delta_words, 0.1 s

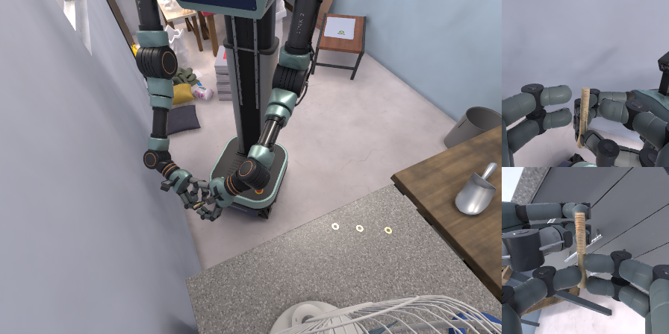R -185 709 325, 74 22 -64, -56 73 -39, 2, tips 0 -12 129, 12 6 130, -12 8 130. L -202 683 305, -80 59 -12, -47 -49 73, 23, tips 0 20 130, 12 -20 131, -12 -19 131. Camera 1455, -4 84 55, 100 4 0

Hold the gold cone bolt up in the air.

R right 0 close 2t500508495i500494496m500493496 L right 22 up 15 away 2 tipright 1 open 1t500499500i500500500m500500500
